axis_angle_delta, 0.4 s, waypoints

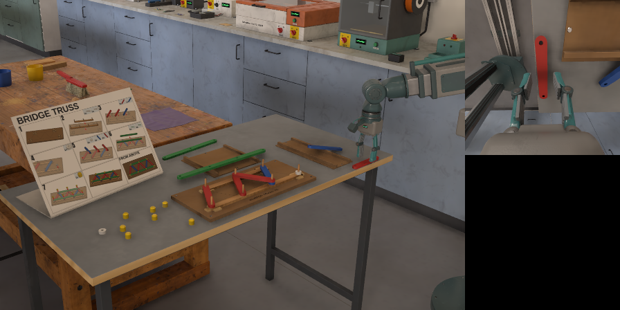R 385 351 32, 0 0 -100, 100 2 0, 40. Base. Camera -700 1912 790, 70 -61 -38, -65 -76 1

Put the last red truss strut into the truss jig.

position: 0.0 0.1 -1.5; rotation: 0.12 -0.11 0.99 0.4; gripper: 0.0
